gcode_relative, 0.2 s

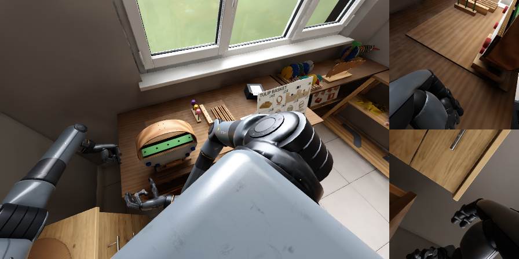R 352 65 104, 100 3 -1, -3 99 16, 87, tips 17 -6 123, 28 94 125, 6 99 124, -13 40 66. L 545 94 90, -71 6 -71, -37 82 44, 0, tips 24 -44 81, 24 -47 124, 6 -44 75, -13 -40 67. Base. Head -41 55. Camera 105 -46 738, 43 -37 -82, -65 -76 0

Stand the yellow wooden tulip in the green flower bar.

T1 G91 G1 X-11.0 Y-47.0 Z18.0 A0.1 B0.4 C-0.8 S65.3
T1 M100 (thumb) 0.1 8.3 0.4
T1 M100 (index) -1.0 -8.6 0.3
T1 M100 (middle) 0.0 -7.2 0.0
